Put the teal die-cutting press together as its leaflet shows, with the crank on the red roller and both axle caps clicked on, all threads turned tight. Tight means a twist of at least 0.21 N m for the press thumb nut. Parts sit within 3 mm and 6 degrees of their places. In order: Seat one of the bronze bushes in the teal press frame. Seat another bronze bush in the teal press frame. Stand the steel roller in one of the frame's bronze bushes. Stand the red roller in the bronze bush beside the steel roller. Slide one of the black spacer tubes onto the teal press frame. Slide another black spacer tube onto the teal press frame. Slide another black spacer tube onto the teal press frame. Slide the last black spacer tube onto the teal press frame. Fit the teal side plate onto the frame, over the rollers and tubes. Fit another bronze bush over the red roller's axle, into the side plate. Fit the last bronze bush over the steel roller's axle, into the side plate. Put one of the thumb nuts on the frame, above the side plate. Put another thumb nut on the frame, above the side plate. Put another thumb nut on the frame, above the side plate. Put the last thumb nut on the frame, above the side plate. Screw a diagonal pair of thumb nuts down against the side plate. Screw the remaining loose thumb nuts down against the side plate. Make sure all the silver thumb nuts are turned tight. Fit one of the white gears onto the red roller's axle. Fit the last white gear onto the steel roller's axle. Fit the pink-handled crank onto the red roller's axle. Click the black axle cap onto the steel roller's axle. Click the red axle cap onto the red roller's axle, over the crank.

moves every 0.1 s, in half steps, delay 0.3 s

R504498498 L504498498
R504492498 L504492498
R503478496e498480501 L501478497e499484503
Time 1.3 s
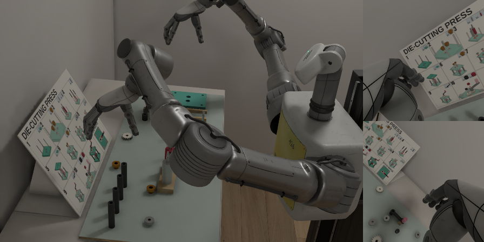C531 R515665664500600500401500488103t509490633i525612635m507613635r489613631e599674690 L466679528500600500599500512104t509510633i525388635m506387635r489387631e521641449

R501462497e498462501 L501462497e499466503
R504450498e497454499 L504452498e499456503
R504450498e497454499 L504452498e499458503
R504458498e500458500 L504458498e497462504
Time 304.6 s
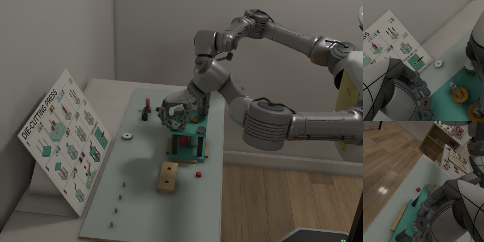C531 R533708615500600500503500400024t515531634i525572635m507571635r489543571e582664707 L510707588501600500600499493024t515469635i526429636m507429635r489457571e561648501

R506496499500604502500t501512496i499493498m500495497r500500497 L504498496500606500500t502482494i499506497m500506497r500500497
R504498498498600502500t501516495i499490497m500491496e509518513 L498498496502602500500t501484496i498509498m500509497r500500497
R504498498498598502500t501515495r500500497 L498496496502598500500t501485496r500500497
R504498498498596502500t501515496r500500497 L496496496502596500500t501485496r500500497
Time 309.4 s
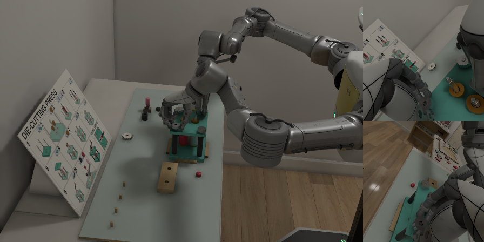C531 R533708615501600501454501411021t516533634i526571636m507570636r489543571e588659714 L510708588501600499583498445021t516468634i526431636m507430636r489457571e564658490

R502496496500598502500t501517495r500500497 L500496500504600500500t501484495r500500497
R502496496500566504500t501517495r500500497 L500496500504566500500t501485495r500500497
Rt501517495r500501497 L502496502504528500500t501485495r500499497
R502496498t501518495i499492498r500501497 Lt501484495r500499497
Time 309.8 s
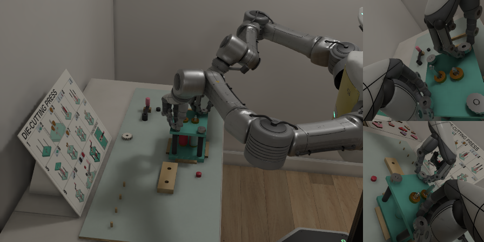C531 R534708615501600499405501467019t516533634i525570635m507569635r489544567e583663708 L509708587500600498523498403020t516467634i526431635m507431635r489456567e563660492

Rt501518495r500501497 Lt500486496i498507498m500506498r500499497
R502496498500506500500t501515496i499493498m500494498 L502496500500504500500t500489497i499505498m500505498
R502496498500544500500t500506498i500498499m500498499r500500501 L502496500498542500500t500496499i500502499m500502499r500500501
R502496498500576500500t500499500i499500500m500500499 L502496500500574500500t500501500i501500500m500500499
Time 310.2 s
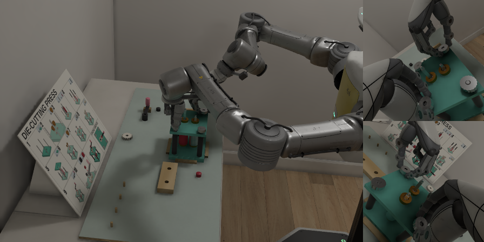C531 R534708615500600499401500486019t516533634i525569635m507568635r489544563e581663706 L509708588500600500502500400020t516468634i526432635m507432635r489456563e562662494

R500498498502524500500i499500500m500500499 L502496500500524500500m500500499e490502525
R502496498502444500500t500499500i499501500m500501500 L502496500500444500500t500501500i500499500
R504496502500402502500i500502500e547508570 L506496499498402500500m500499500
R502496504498394502500t500499499i500503500m500503500 L504496500500394502500t500503500i499498500m500498501
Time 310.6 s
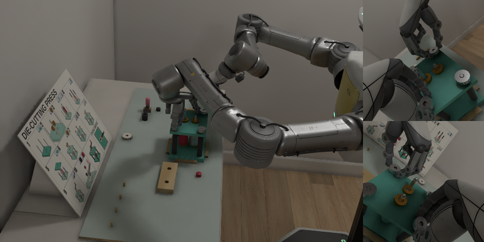C531 R533708614500600499402500517022t515531634i525570635m507570635r489545563e577663699 L509708588500600500472500404022t515469634i527431635m507430635r489455563e559664500

R500498504498398500500t500498500i500503500m500503500 L504498502502398502500i499498500m500498500
R500500502498400500500m500503500 L506502501502402502500i499498500e507512485
R498498500498400500500 L504500502500400502500i500499500r500501501
R498496500498400500500t500499500i501500500r500499504 L502498502500398502500i500499500r500501503
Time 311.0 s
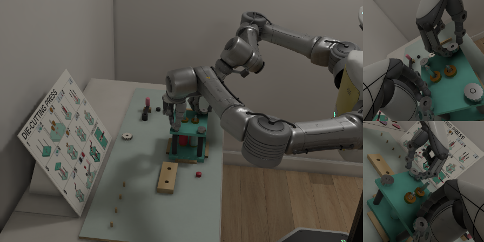C531 R534708615500600501412501452026t515530634i525573635m507572635r489545563e586663712 L509707587501600498539498408026t515471634i526429635m507428635r489455563e565655489

R498494500498398498500t501503500i501497500m500498500r500499508 L502496504500396504500t500498500i500502500m500502500r500501508
R500496500498392498500t501506500i500495500m500495500 L502498502500392504500t501495500i500505500m500504500
R502496498496414498500t501505500i500495500 L502498502498416502500m500504500
R502498498498496498500t501505500i500499500m499500500 L502498502498498502500t501496500i500501500m500505500
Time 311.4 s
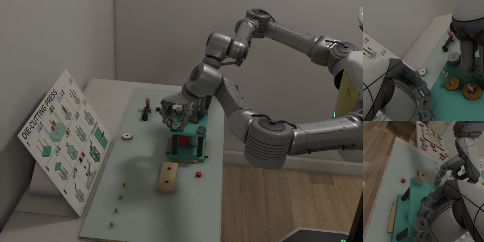C531 R533708615500600501468501405029t515528634i526574635m507574635r489544566e586662712 L510708587502600500591498458029t515472634i526427635m507427635r489456565e562658494

R504498500502574500500t500503499i500496499m500498499 L504498500498572500500t500497499i499502499m500501499
R508496499502604500500t501509497i499493498m500496498r500500498 L506496495500602500500t501489497i499504498m500503498r500500497
R508496497498604500500t501515495i498489497m500492497r500500497 L504498498502606500500t501484495i499508498m499506497
R504498498498602502500t501516495r500500497e505520508 L500498498502604500500t501486496i499510498m499509497r500500497e515498470
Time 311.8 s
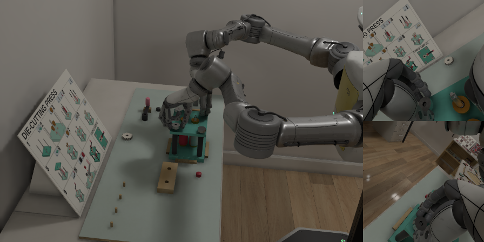C531 R532708615501600500496500400022t516533635i526573636m507571635r489544571e585663711 L509708588501600500599499485023t515470634i526431635m507431635r489457571e561659496

R504496498498602502500t501515495i498490497m500492497r500500497 L500496498502604502500t501487496r500500497
R502496498498604502500t501515495r500500497 L500496498502602500500t501487496r500500497
R502496496500604502500t501514496m500493498r500500497 L500498500502602500500t500487496r500500497
R502496496500608502500t500507498i499496499m500497499r500500499 L500498500502606500500t500494499i499504499m500503499r500500499
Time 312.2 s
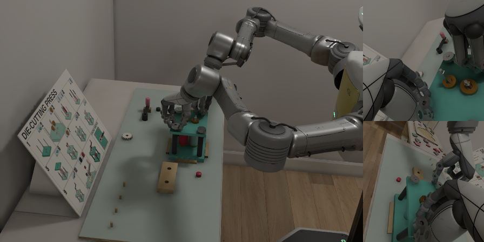C531 R534708615501600501428501430019t516534634i526571636m507570635r489544568e587663713 L510708587501600498561498421020t516466633i526431635m506430635r489457568e565659489

R500496496502610502500t500501500i500501500m500501500r500500502 L500496500502610498500t500499500i500499500m500499500r500500502
R500496498502556504500t500500499 L502496502502556498500t500501500
R502496498502466502500t500501500i500502500m500501500 L502498502500468498500m500499500e510486481
R504496502502410502500t500501499i500502500m500502500e542506564 L504496502498410500500i500499500m500499500
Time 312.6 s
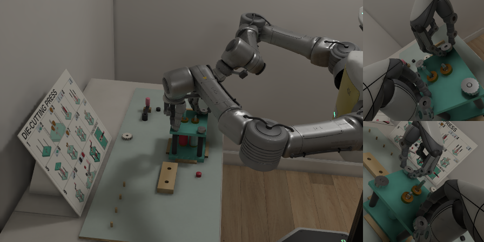C531 R534708615501600498400501501020t516533634i526570635m507570635r489544565e578664700 L509708587499600499490499401021t516467634i526431636m506430635r489457565e559664499

R504494504500396502500i500502500m500502500 L506496501500396502500t500501500i500499500m500498500e530466441
R500496502498396500500t500499500i500502500m500503500 L504496502502396502500t500502500i500498500m500498500
R498500502498400500500t500499500 L504502502502400502500e512500479
R496496502496400500500 L502498502502400502500i500498500r500500501e498522498
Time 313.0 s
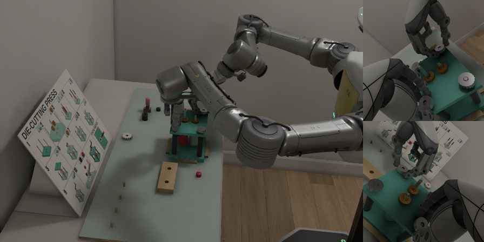C531 R534708615500600501403501475024t515531634i526573635m507572635r489544567e584664709 L509707587500600498515498401024t515469634i527429636m506429635r489457567e563658491

R498496502496398500500t500499500m500499500 L504500502500398502500t500501500i499499500r500500502
R498496500498394500500t500500501i500498500r500500504 L502498502500394502500t500499500i499504499m501501500r500500504
R500496498498390498500t500503501i500495500m500496501 L502498504500390502500t501496500i499507499m501505500r500500503
R502496498498402498500m500496500 L502498502498402502500i500506500
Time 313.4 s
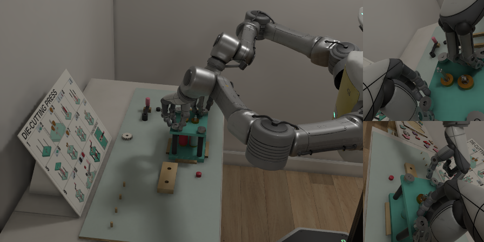C531 R533708615500600501446501416027t515531634i526574635m507574635r489544568e588662714 L510708587501600500578499437028t515471634i527427636m506427635r489457568e564660490

R502496498498478498500t501505500i499500500m500495500 L502498500496478502500i500499500m500505500e490496525
R504498498500562500500t500502499i499498499m500499499 L504498500498562502500i499501499m500501499
R506496499502602500500t501508498i499494499m500497499r500500499 L506498497500600500500t501490497i499504498m500503498r500500498
R506496497498606500500t501514496i499490498m499494498r500500497 L504498496500606500500t501484495i499508498m500506497r500500497
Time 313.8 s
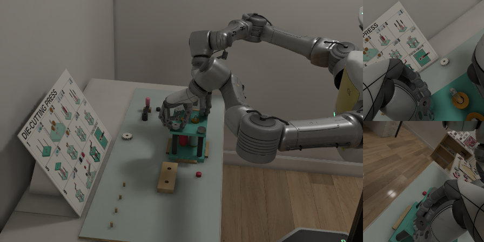C531 R533708615500600500512500401023t515532635i526572636m507571635r489544571e582665708 L509708588501600501600499501023t515469634i526431636m507430636r489457571e560659500

R504498498498604502500t501517494i499489497m499491496 L500498498502604500500t501486496i499509498m499509497r500500497e517494468
R504496498498602502500t501517494m500493497r500500497 L500498500502604500500t501487497r500500497
R504496498498602502500t501517494i498490497m500492497r500500497 L500498498502602500500t501487496r500500497
R502496496500604502500t501517495r500500497 L500498498502602500500t501486496m500507497r500500497
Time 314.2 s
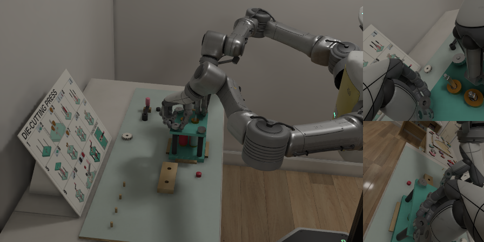C531 R533708615501600501445501416020t516534634i526570636m507570635r489544569e588660714 L510708588501600498577498437020t516466633i526431635m507429635r489457569e564660489

R502496496500606502500t501510498i499494499m500496499r500500499 L500498500502606500500t500492498i499504499m500504499r500500499
R502496496500610502500t500501500i500499500m500499500r500500502 L500498500502610498500t500499500i500501500m500501500r500500502
R502496498502572502500t500500499i500501500m500501500 L500498502502572498500t500501500i500499500m500499500
R500496498502486502500t500500499e505494508 L502498502500486498500t500501500
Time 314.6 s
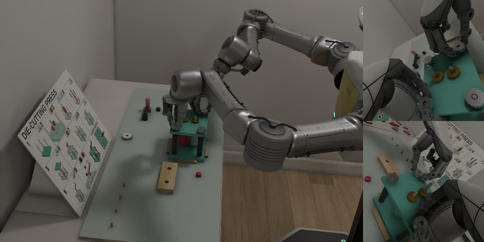C531 R534708615501600499403501477019t516534634i526570635m507569635r489544566e582662706 L509708587499600499514499401020t516467634i526431635m506431635r489457565e562662494

R502496500502418502500t500501500i500502500m500502500 L504496502498418500500i500499500m500499500
R504496502500396502500t500501500i500502500m500502500 L506496499498396500500t500501500m500498500
R502496504498396502500t500499500i500503500m500504500 L504498502502396502500t500502500i500499500m500497500
R498498502498398500500 L504500502502400502500
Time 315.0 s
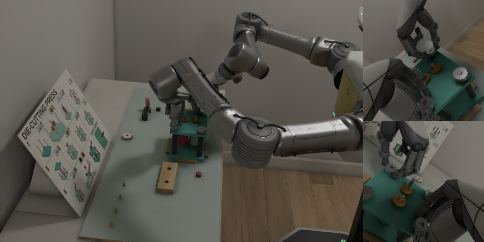C531 R533708614501600500400501498024t515530634i526571636m507570635r489544568e581661705 L509708587500600499492499400023t515469634i526429636m506429635r489457568e561662495

R498498502498400500500 L504498502502402502500i500498500m500499500e500512498
R498496502498400500500t500498500m500499500r500500501 L504498502500400502500t500501500r500500501
R498496500498398500500t500501500i499499500m500499500r500500503 L502500502500396502500t500500501i499502500m501501500r500500504
R498496498498394498500t501505500i499495500m500496500 L502498502500394502500t501496500i499506500m501504500
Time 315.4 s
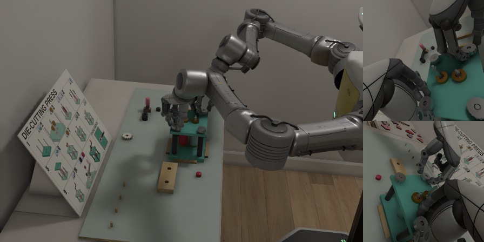C531 R534708615501600501429501430028t515530634i526574636m507574635r489544568e588660714 L510708587501600499562498421027t515470634i526428636m506426635r489457568e565659489

R500496498498392498500t501505500i500494500m500495500 L502498504498392502500t501495500m500505500
R504496498496454498500t501504500i500499500 L502498502498454502500t501494500i500501500m500505500
R504498500498542498500t500501500i500497499m500500499 L502498500496542502500t500499499i500503499m500501499
R506498499502594500500t501508498i499494498m500498499r500500499 L506498497498592500500t501491497i500505498m500502498r500500498e525504441
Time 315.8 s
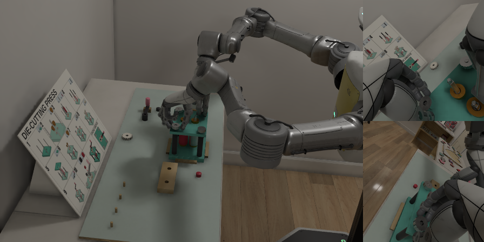C531 R533708615500600501497501400024t516532634i526573636m507572635r489544571e583663708 L510708588501600501599499486024t515469634i526430636m507428635r489457571e560660499

R506496497502604500500t501513496i498490498m500494498r500500497 L504498496500604500500t501485495i499508497m500505497r500500497
R504496498498602500500t501516494i498490497m500492497e513502515 L500498498502604500500t501483495i498511497m500509497r500500497
R504496498498604502500t501516495r500500497e496532500 L500498498502604500500t501485496r500500497
R504496498498604502500t501517495i499490497m500492497r500500497 L500496498502604500500t501485496r500500497
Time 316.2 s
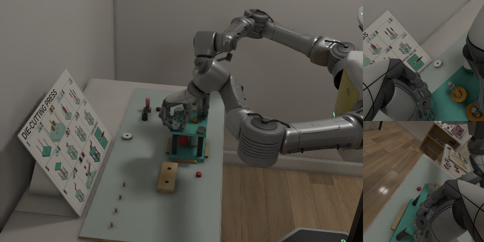C531 R533708615501600501467501405021t516534634i526571636m507571635r489544570e588658713 L510708588501600499591499458021t516467634i526431636m507429635r489457571e563660491

R502496496500604502500t501516495r500500497 L500498498502604500500t501485495r500500497
R502496496500594504500t501516495r500500497 L500498500504594500500t501484495r500500497
R500494496500558504500t501516495r500501497 L502496500504558500500t501484495r500499497
Rt501517495m499493498r500501497 L502496502t501484495r500499497
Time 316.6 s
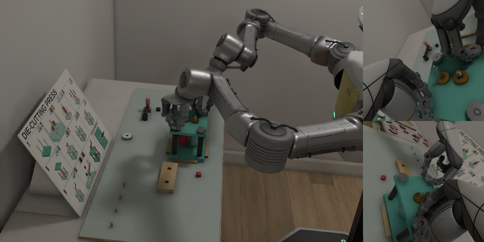C531 R534708615501600499412501453019t516535634i527571635m507570635r489544566e585662710 L509708587500600498537498407020t516467634i526432636m507430635r489456567e564661490

Rt502517495i498492498r500501497 Lt501484495r500499497
Rt502518494r500501498 Lt501486496i499508498m500506498
R502496500500512500500t501513496i499495498m500496498 L502496502500512500500t501489497i499506498m500504498
R502496498500552500500t500504499i500498499m500499499r500500501e472492455 L500498500498552500500t500497499i500502499m500501499r500500501
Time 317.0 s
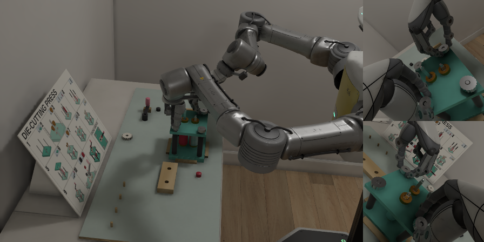C531 R534708615500600499401500486019t516533634i527569635m507569635r489545562e582663706 L509708587500600500503500400020t516467634i526432636m507431635r489456563e562663494

R500496498502570500500t500499500i501500500m501500500 L500498500498570500500t500500499i500499500m500499500
R500496498502508502500m500501500r500499501 L502498500500508498500t500501500
R502496500500434500500t500499500i500501500 L504498500500432500500i499499500m500499500
R504496502500400500500i499502500m500502500e549506572 L506496501498400500500t500501500m500499500e530468437
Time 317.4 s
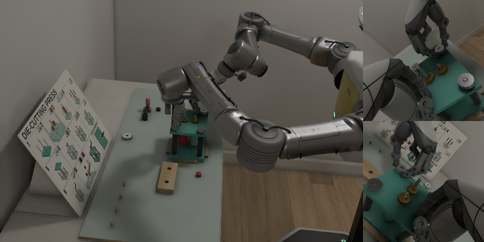C531 R534708615500600499400500509021t516533634i527570635m506570635r489545562e577661699 L509708587499600500480499402021t516468634i526431636m507430635r489455562e559665501

R502498504500394502500t500498500i500504500m500503500 L504496502500396502500t500503500i499498500m500497500
R500498504498396500500i500503500m500503500 L502498500502396502500
R498498502496398500500 L504500500502398502500i500498500
R498496500496398500500t500499500i499500500r500500501 L504500502500398502500i500498500m500500499r500501502
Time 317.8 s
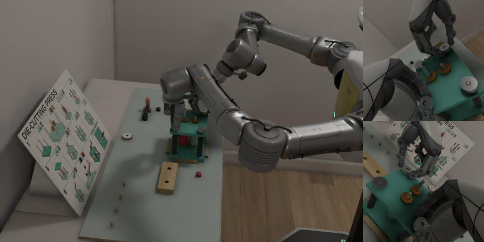C531 R534708615501600501406501466025t515531634i527571635m507572635r489545562e585662710 L509708588501600498524498403025t515470634i526429636m507428635r489455562e564659490

R498498502498398500500t500499500m500499500r500499505 L504500504500398502500m500501500r500501505
R498496500498394500500t501505500i499496500m500497500r500499509 L502498504500394502500t500498500i500506499m500503500r500501509e473496557
R500496498498390498500i500495500m500495500 L502498502498390502500t500497501m500504501
R502494498498436498500t501505500i500499500m500495500 L502498502498436502500m500505500r500500504
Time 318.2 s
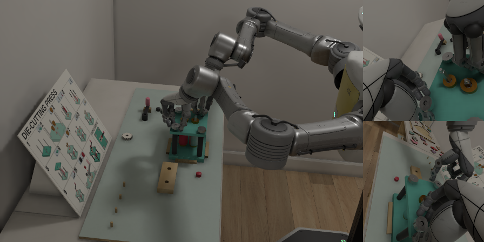C531 R533708615500600501455501411029t515529634i526574635m507574635r489545563e588660713 L510708587501600499584498446029t515472634i526427636m507426635r489456564e563658492

R504496498498524498500t501504500m501500500 L502498500498524502500t501496500i499500500m499500500
R506498499502586500500t500506499i499495499m500498499r500500499 L506498497498586502500t500498499i499500500m500501499e523506446
R508496497500604500500t501511497i498491498m500495498r500500497 L506496495500604502500t501492498i500503500m500503499r500500499
R506498497498604500500t501515494i498488497m499491496e518498520 L502498496500604500500t501487497i499508498m500508498r500500497
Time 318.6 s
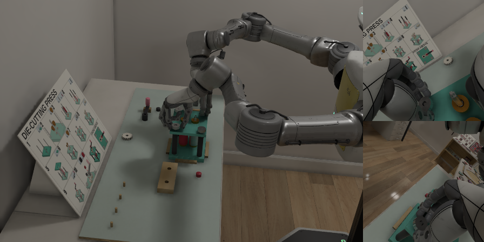C531 R532708615500600500507500400022t516533635i526573636m507570636r489544571e584662709 L509708588501600501600499497023t515470635i526432635m507430636r489457572e560657498

R504498498498600500500t501515494i499490497r500500497e498532502 L500500498502602500500t501484495i499510497m500510496
R502496498498600502500t501517494i499489497m500491497r500500497 L500498498502600500500t501485495r500500497
R502496496500600502500t501516495r500500497 L500498498502598500500t501484495i499509497m500509497r500500497
R502496496500600502500t501515496i498491498m500493498 L500498500502598500500t501485496i499508498m500508498
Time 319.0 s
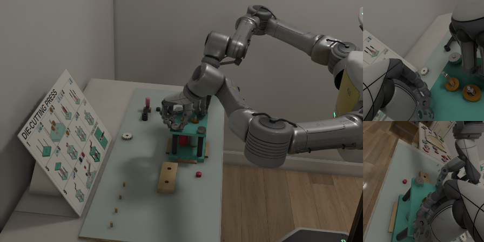C531 R533708615501600501438501421020t516535634i526571636m506570635r489544569e588661714 L510708588501600498572499430021t516467634i526431636m507429636r489456570e565657489

R502496496500602502500t500507498i499496499m500497499r500501500 L500498500502604498500t500493498i499504499m500504499r500500499
R502496496502606502500t500501500i500501500m499501500r500500502e444492415 L500498500502608498500t500500499i499500500m500500499r500500502
R500496498502546502500t500500499 L502498502502548498500t500501500i500499500m500499499
R502496498502458502500i500502500m500501500 L502498502500460500500i500499500
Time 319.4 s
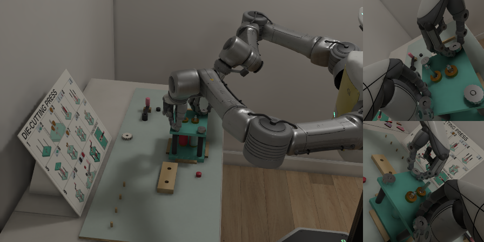C531 R534708615501600499401501483019t516534634i526570636m507569635r489544565e581663705 L509708587499600499508499400020t516467634i526431635m507430636r489456566e561661495

R504496502502408502500t500502499i500502500m500502499e545504568 L504496502498408500500t500500501i500499500m500498500
R502496504500400502500t500501500i500503500m500503500 L506496501500398500500t500501500i500499500m500498500
R500498504500400500500t500499500m500503500 L504498502500400502500t500502499i500498499m500498500
R498500502498400500500t500499500m500501500 L504500502502402502500t500501499e512488481
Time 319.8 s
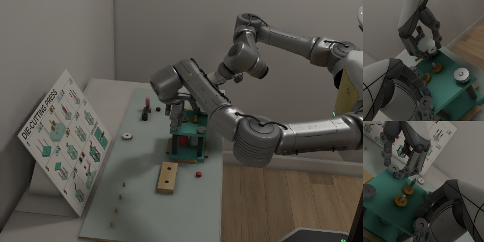C531 R534708614500600500400500492024t515531634i526572635m506570635r489544567e582662706 L509708587500600499497499400024t515469634i526429636m507429635r489456568e562660494

R498498502496400500500t500498500r500500501 L504498502502402502500t500501500i500498500r500500501e498516500
R498498502498400500500t500498500r500500503 L504500502500400502500t500501500r500500502
R498494500498398500500t500500501i499498500m501500501r500500504 L502498502500396502500t500501501m500501501r500500503
R498496498498394498500t500503501i499495500m501497501 L502498504500392502500t500498501i499504500m500504500
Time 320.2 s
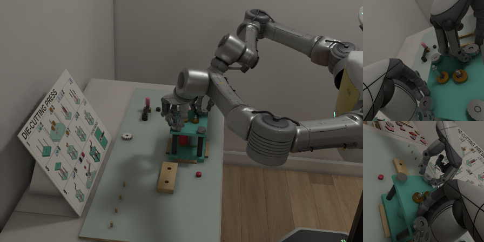C531 R534709615500600501431501427027t515531634i526574635m506573635r489544567e588661714 L510708587501600499565499424028t515470633i526427635m507426635r489456568e565657489

R500496498498398498500i499495500m500496500 L502498504498400502500t500497501i499505500m500505500
R504496498498470498500t501505500i500499500m500494500 L502498502498470502500t501495500i500505500m500506500
R504498500500556498500t500502499i500497499m500499499 L502498500498556502500t501495500i501500500m499500500e513504469
R506496499502598500500t501508498i499494499m500497499r500500499 L506496497498598500500t501494498i500501499m500501499
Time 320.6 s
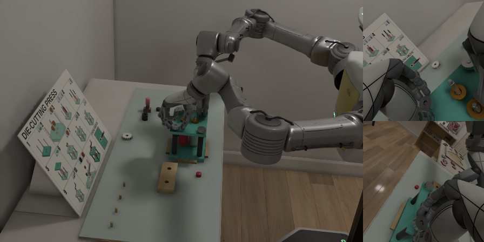C531 R533708615500600500500500400025t515531635i526573636m507572636r489544571e583664707 L510708588501600501599499490026t515470634i526428635m507428635r489456571e560658500

R506496497500604502500t501513496i498490498m499494497r500500497 L504496496500606500500t501489497i499504499m500504498r500500497
R504498498498602502500t501516495i498490497m499491496e512518517 L500500498502604500500t501485495i498509497m500510496
R504498498498600502500t501516495r500500497 L498498500502600500500t501486496i498510498m500511496r500500497
R502498498498600502500t501517495i499490497m500492497r500500497 L500498500502600500500t501486495r500500497
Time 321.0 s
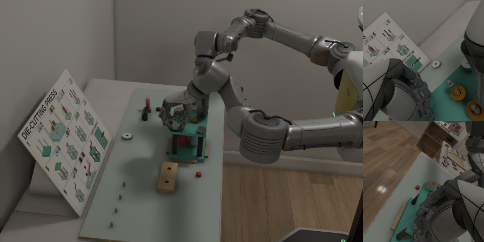C531 R533708615501600501464501407021t516534634i526571636m507571635r489544571e588658714 L510708588501600499589499455022t516466634i526429635m507428636r489456571e564658491

R502498498498602502500t501516495r500500497 L500498498502600500500t501485495i499508498r500500497
R502498498500604502500t501511497i499494498m500495498r500500499 L500498500502604500500t500490497i499505498m500505498r500500499
R500498496502608502500t500503500i499499500m500499500r500500501 L500496500502610500500t500498500i500501500m500501500r500500501
R500496498502584502500t500499500i499501500m500501500r500500502 L500496502502586498500t500501500i500499500m500499500r500500502
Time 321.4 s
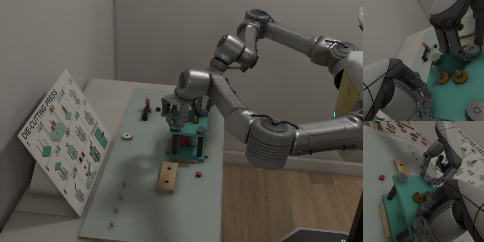C531 R534708615501600500411501455019t516534634i526570635m506569635r489544567e585663710 L509708587500600499535499406020t516467634i525431635m507430635r489456567e564659491

R500496498502504502500i500502500 L502498502500504498500e495496513
R502498500502430500500t500501499i500502500m500502500 L504498502498428500500t500501500i500499500m500499500
R504498504502400500500t500502499i500502500e547508570 L506496501498400500500
R502496504500398502500t500499499i500503500m500503500 L504496502500400500500t500503500i499498500m500497500
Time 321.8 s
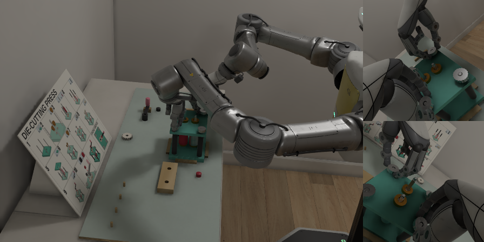C531 R533708615500600499401500516023t515531635i525571635m506570635r489544567e578663700 L509708588500600500474500404023t515469634i526430636m507429635r489456568e559663499

R500498502498400500500i500502500m500503500 L504498502502402502500i499498499
R498500502496400500500m500502500 L504500502502402502500e505514487
R498498502496400500500t500498500r500500501 L504498502502400502500t500501500m500500499r500500501e491532509
R498496502498400500500i500499500m500499500r500500502 L502498502500398502500t500501500m500501499r500500502
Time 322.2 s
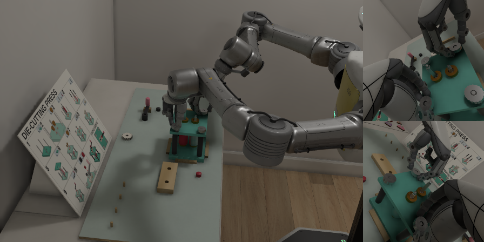C531 R534708615500600501414501449026t515531634i526574635m506573635r489544568e587663713 L509708587501600498542498409027t515470634i525428636m507427636r489456568e565654489

R498496498498396500500t500502501i500497500m501498500r500500503 L502498504498396502500t500497500i501501500m500503500r500500503
R500496498498390498500i500495500m501496500 L502498504498390502500t501496501i501505501m500506501
R502496498498428498500t501504500i500499500m500496500 L502498502498428502500i500508501m500504501
R502496498498516498500t501505500m500501500r500500501 L502498500498516502500t501496500i500504500m500499500
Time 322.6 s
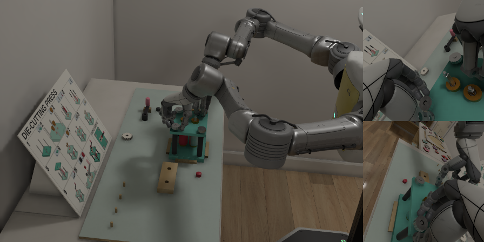C531 R533708616500600501471501404028t515529634i526574635m506573635r489544569e586662712 L510708587502600500592499461029t515471634i525427635m507427635r489456569e562658494

R504498500502582500500t501505500i500501500m500501500 L504498500498582502500t500497499m500502499e521502450
R508496497500604500500t500505499i499494499m500497499r500500499 L506496497498604502500t501491497i500502499m500505498r500500499
R508496497498604500500t501510496i499491498m500493498r500500497e520494522 L502496496500606500500t501486496i499507498m499509497r500500497
R504498498498602502500t501516494i499489497m499491497e500530504 L500498498502604500500t501483495i498511497m499512496
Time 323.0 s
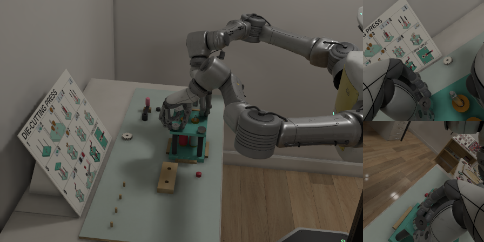C531 R533709616500600500492500400023t516533634i526574636m507572635r489544571e586662711 L509708588501600500598499482023t515469635i526431636m507429636r489456571e562658495

R504500498498602502500t501516494r500500497 L498498498502602500500t501484495r500500497
R504498496498604502500t501516495r500500497 L498498498502602500500t501484495r500500497
R502498496500602502500t501516495i498491498r500500497 L500496498502602498500t501483495i498509497r500500497
R500496496502570502500t501515495r500500497 L500496500504572498500t501483495r500500497
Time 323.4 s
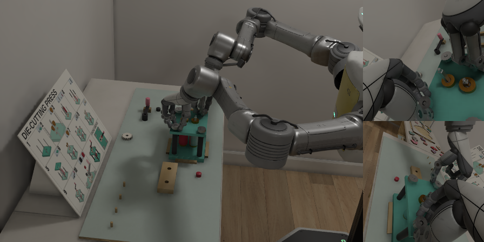C531 R533708615501600500426501433020t516534634i526571635m507569635r489544569e587664713 L510708588500600498558499419020t516466634i526431635m506430636r489456568e565657489

R500496496502530502500t501516495r500501497 Lt501483495r500499497
Rt501516495i498493498r500501497 L502496502500506500500t501483495m500509497r500499497
Rt501518495r500501497 Lt501483495r500499497
R500496500500502500500t501515496i499494499m500496499 L502496502500504500500t501485496i499507498m500508497
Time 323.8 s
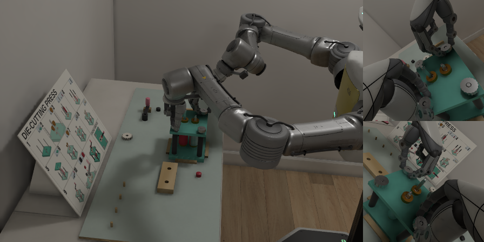C531 R534708615500600499401500486019t516533634i526570635m506568634r489544565e581665706 L509708587500600500503500400020t516467634i525432635m506431636r489456565e562661494

R500498498500538500500t500506498i500497499m500498499r500500501 L500496500500538500500t500494499i500503500m500503499r500500501
R500498498500576500500t500500499i501500500m500500499e459494434 L500498500500576500500t500500499i500499500m500499500
R500498498500532500500t500499500m500501500 L500498500500532500500t500501500
R502498498502450502500i500501500 L502498500500450500500i500499500m500499500
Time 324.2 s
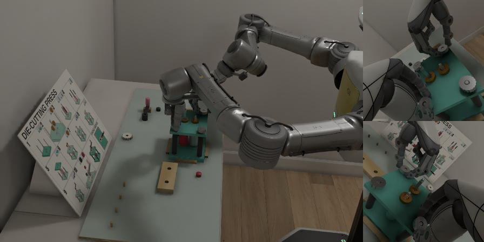C531 R534708615500600499400500491020t516533634i526570636m506568635r489545561e580664703 L510708587500600499499499400020t516467634i525432635m506430636r489455561e561662496

R504498502502406502500t500501500i499502500m500502500 L506496501498404500500t500501500
R504496504500398502500t500500499i499503500m500503500 L506496501500398500500t500502500i499499500m500497500
R500498504498400500500i500503500e544498556 L504498502502400502500t500503499i499497499m500496499
R498498502498400498500 L504500502502402502500t500502500m500497500e510496483
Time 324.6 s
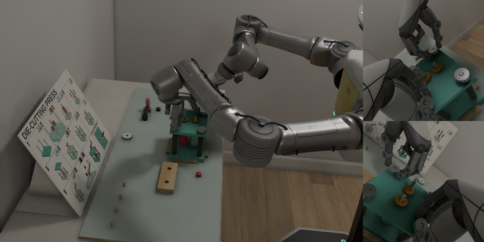C531 R533708614500600500400500490024t515530634i526571635m506570635r489545563e581665706 L509708587500600499500499400024t515469634i526429636m506429636r489455563e562660493

R498496502498402498500t500499500 L504500502502402502500t500502500i500499500m500499500r500501503e496522502
R498496502496400500500t500498501r500499504 L502498502500400502500m500501500r500501505
R498498500496398500500t500499501i500498500m501500501r500499508 L502498502500396502500t500499500m501503499r500501508
R500498500498392498500t500503501i500495500m501497501 L502498502498392502500t501495500i500504500m501506499
